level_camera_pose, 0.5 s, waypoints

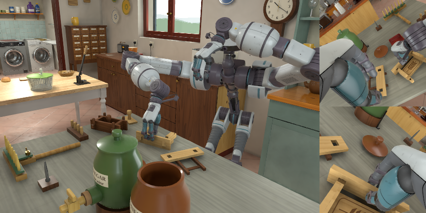R -31 567 1179, 1 100 -4, -50 -3 -87, 6, tips 22 43 153, 30 69 155, 6 70 154. L 212 265 1236, 0 100 -1, 76 0 65, 34, tips 22 -31 153, 30 -85 155, 6 -85 154. Base. Camera 619, 0 33 95, 100 -1 0
R492642545501600496450497413006t500500500i500500500m500500500 L553566559500600499576500565034t500500500i500500500m500500500 B500500500

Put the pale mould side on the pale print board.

R494642549502600496450497413000t502526490i499482492m501492496
